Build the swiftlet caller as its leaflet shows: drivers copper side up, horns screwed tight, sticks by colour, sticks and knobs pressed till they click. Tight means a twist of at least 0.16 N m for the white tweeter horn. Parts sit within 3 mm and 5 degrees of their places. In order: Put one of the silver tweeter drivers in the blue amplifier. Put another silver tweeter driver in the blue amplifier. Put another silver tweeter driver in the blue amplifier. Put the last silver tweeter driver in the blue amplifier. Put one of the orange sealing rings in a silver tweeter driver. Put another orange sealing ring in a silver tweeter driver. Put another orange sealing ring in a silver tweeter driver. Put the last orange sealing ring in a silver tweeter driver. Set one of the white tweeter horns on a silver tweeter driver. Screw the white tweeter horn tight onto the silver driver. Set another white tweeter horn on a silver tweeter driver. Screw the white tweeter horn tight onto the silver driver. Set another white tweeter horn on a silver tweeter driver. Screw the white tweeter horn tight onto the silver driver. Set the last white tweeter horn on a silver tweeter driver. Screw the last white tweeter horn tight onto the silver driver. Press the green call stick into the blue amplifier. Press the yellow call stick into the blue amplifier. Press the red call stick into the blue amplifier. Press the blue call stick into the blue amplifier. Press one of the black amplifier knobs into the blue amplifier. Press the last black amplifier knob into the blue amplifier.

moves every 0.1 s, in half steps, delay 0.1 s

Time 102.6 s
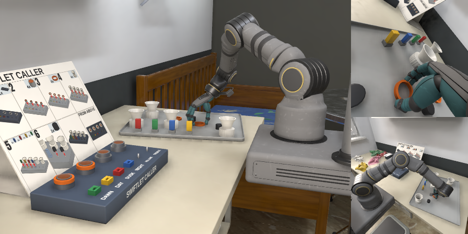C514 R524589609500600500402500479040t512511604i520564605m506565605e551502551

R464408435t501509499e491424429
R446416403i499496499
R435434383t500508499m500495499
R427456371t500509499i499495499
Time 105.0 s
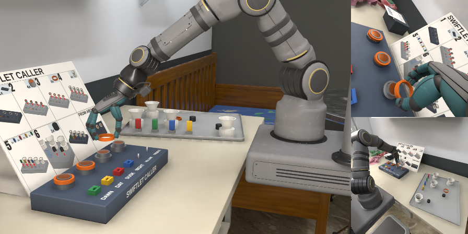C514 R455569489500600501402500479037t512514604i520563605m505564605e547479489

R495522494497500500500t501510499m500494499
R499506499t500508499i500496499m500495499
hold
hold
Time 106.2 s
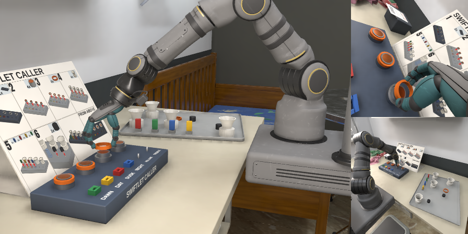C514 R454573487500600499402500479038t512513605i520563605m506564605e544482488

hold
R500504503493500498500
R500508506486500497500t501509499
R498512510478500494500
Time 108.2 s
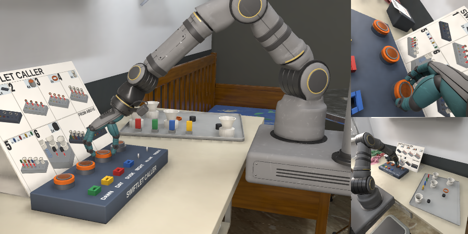C514 R454578487499600503402500479038t513513605i520563605m506564605e542484489

Ri500501500m500501500
Rt500498500i500502500m500502500
R501498501t500498500i500502500m500503500
R500492503t500497500i500503500m500503500
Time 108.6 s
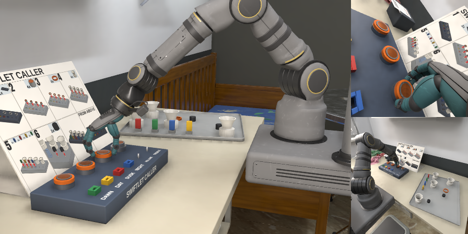C514 R454578487499600503402500479041t513511605i520565605m506566605e542484489

R503468509500502500500t500493500i500508500m500508500
R506446521t500494500
R519436559500506500500t500496500e535468506
R532440602499510499500
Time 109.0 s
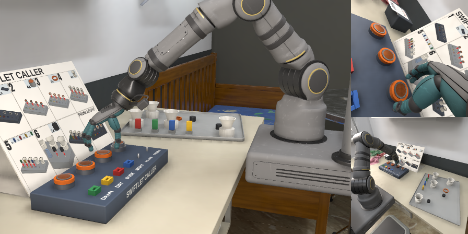C514 R455573489499600503402500480055t512505605i520572605m506573606e544482488

R542458636497514500500
R548476652496516498500
R551492658497516500500
R551500658499516499500
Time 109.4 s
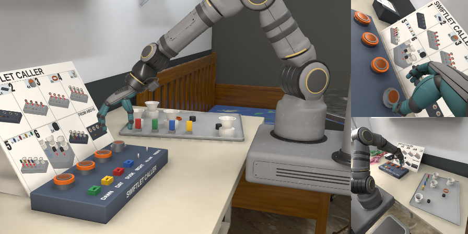C514 R462566510499600502401500488056t512505605i520573605m506574605e549476495

R549504659499516499500e502496550
R549504659497516500500e496504545
R549506659497518500500
R551506658499518499500
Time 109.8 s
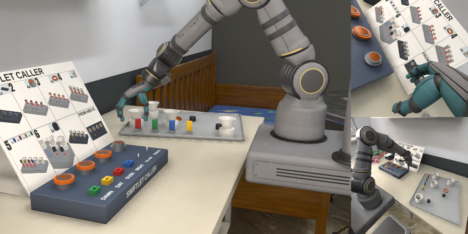C514 R470567536500600500400500497056t512505605i520573605m506574605e551475504

R551506658500518500500
R551506658500516500500
R551506658500516500500
R551504658500516500500
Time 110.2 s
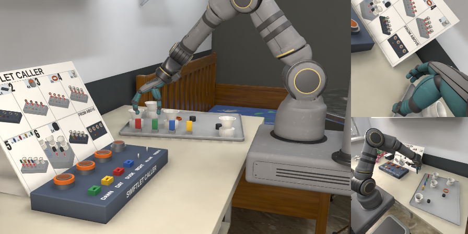C514 R479568562500600500400500507056t512505605i520573605m506574605e548477513

R551504658500516500500
R551504658500516500500e478546570
R551506658500516500500e479554574
R551508658501518499500
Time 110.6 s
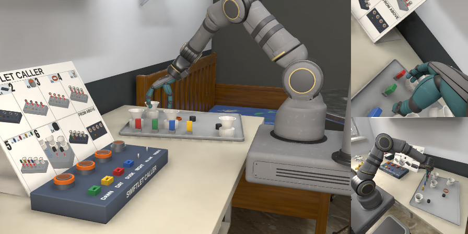C514 R488569589500600499401500516056t512505605i520573605m506574605e545483524

R551512658503518500500
R551518655503516500500
R547536645501516501500
R542552630501514501500
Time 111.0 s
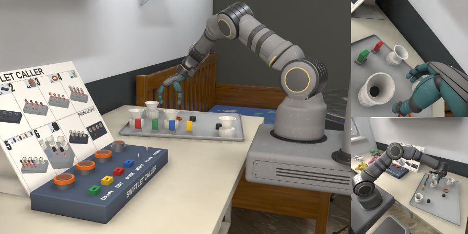C514 R497571615501600500403501525056t512505605i520573605m506574605e544495539

R530564595501510501500
R519564559501506501500
R508548526
hold
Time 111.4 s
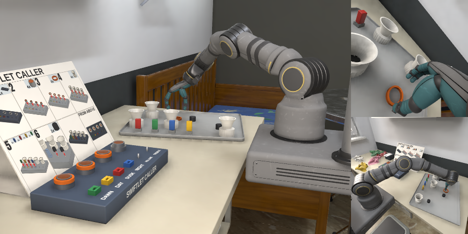C514 R502581630500600499405501530056t512505605i520573605m506574605e547510552

hold
hold
hold
hold
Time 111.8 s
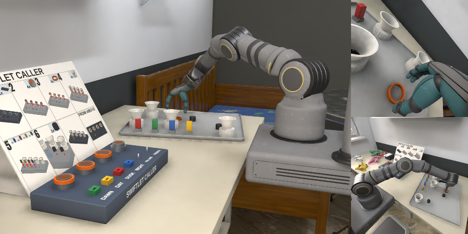C514 R502583631500600500405500531056t512505605i520573605m506574605e548512554

hold
hold
R500500497
hold
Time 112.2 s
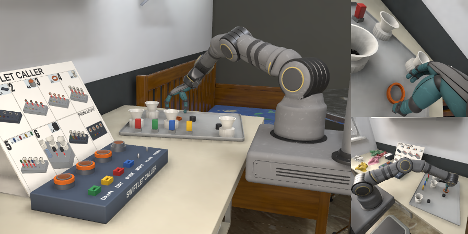C514 R502583631500600500405500531056t512505605i520573605m506574605e548512554

hold
hold
R499510499
R499522499
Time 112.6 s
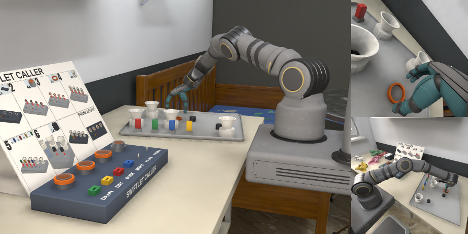C514 R502583630500600500405500531056t512505605i520573605m506574605e548512553

R499532499
R499534499t500502500i500497500m500497500
R500528500t500504500i500495500m500495500
R500522500t500504500m500495500
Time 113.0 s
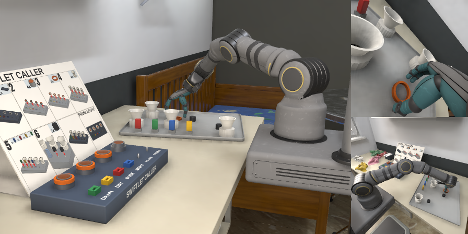C514 R502588630500600500405500531054t512505605i520572605m506573605e548514554

R500514500t500504500i500495500m500495500
Rt500504500i500495500m500495500
Rt500504500i500495500m500495500
Rt500504500i500495500m500495500
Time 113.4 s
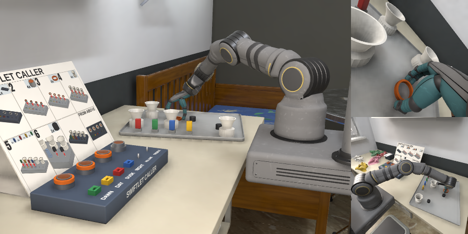C514 R502590630500600500405500531044t513509605i520565605m506567605e548515554

Rt500504500i500495500m500495500
R499498499t500505500i500497500m500495500
R499474499t500500499i499500500m500495500e492490488
R496444493t500502500i499498500m500499500e491470481
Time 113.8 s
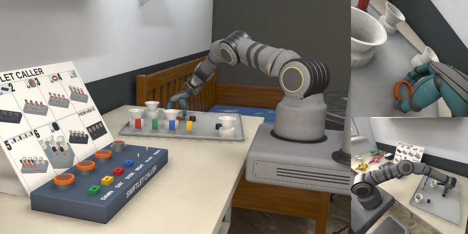C514 R502590630500600500405500531040t512510605i521562606m506563605e548515554

R491404473500498500500t501507499i499496499m500498499
R484382447500494500500
R472384414500490500500t501508499
R463402384499486499500t500509499i500496499m500497499
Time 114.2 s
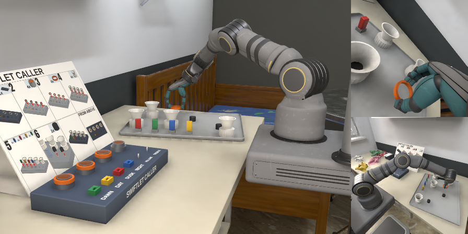C514 R500575625500600500404499529039t513511604i520562605m506563605e546507549

R456434361499482499500t500509499i500495499m500496499
R452458348499480499500t500510499i499494499e498416401
R449478342499480499500t501511499i499494499m499495499e504430404
R449488340499480499500e509440410
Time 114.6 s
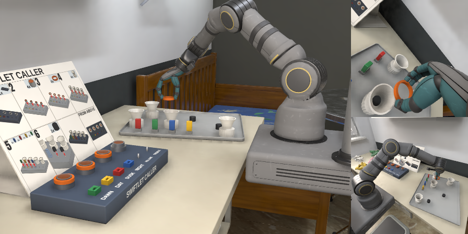C514 R493564603500600501402499520038t512511604i520562605m506562605e545490534

R449492340499480499500
R449492340499480499500
R451492341499480499500
R451492341499480499500
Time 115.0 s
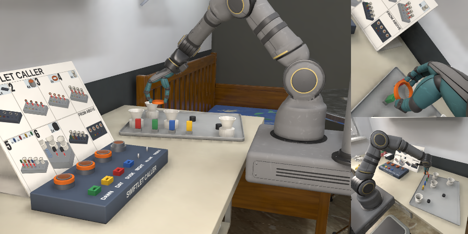C514 R484562576500600500400500509038t513511604i520562605m505562605e547480520

R449492342500480500500
R449494342500480500500
R449494342500480500500e515486448
R449494342497480500500e510492449
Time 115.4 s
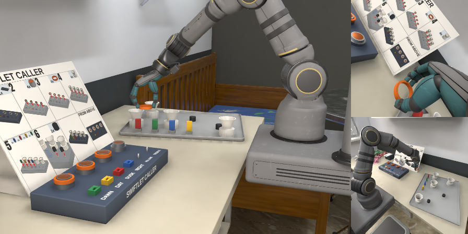C514 R475561550500600501400500498038t513511604i520562605m505562605e552475510

R451498344497480500500e502498452
R452506345497480500500
R454524354500482500500
R458544367500484500500t500509499i500495499m501497499
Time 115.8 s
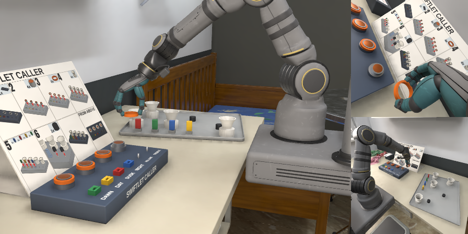C514 R466561524500600500401500486038t513511604i520562605m505562605e552474502

R468560404500488500500t500507499
R480564440
R492546474t500509499
R497524491t500508500i499496500
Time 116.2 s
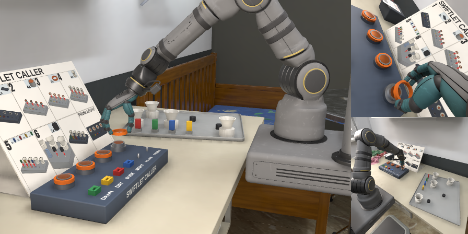C514 R461571508501600500402501480038t512511604i520561605m506562605e547477498

hold
hold
Rt501508499
hold
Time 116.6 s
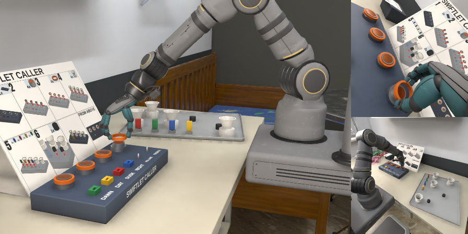C514 R461573507500600500402500480038t512511605i520561606m506562605e546478498

hold
hold
R500498503
hold
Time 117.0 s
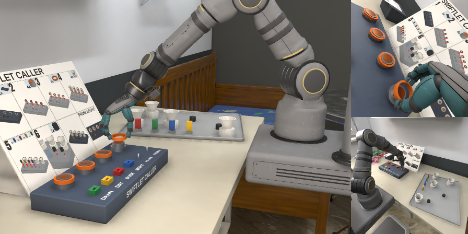C514 R461573507500600500402500480038t512511604i520561606m506562605e546478498

hold
R498504507486500499500
R497508508472500496500
R495510513463500496500
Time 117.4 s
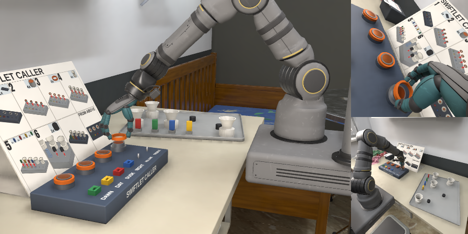C514 R461573508501600497402500480038t512511604i520561606m506562605e545479498

R497510511465500494500
R498510510475500496500
R501510504
R501506499497500500500
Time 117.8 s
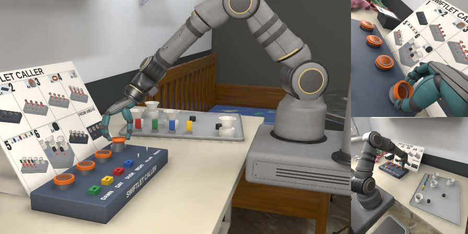C514 R460575509503598479402499480038t512511604i520561606m506562605e542482504

R502504493507500502500
R502504493518500505500
R502508493527500505500
R502512496528500507500
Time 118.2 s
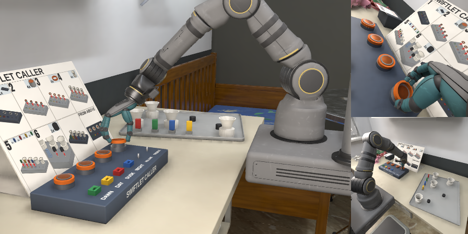C514 R460576508502599483402498480038t512511604i520561606m506562605e542482503

R500514497524500505500
R500512500515500505500
hold
hold
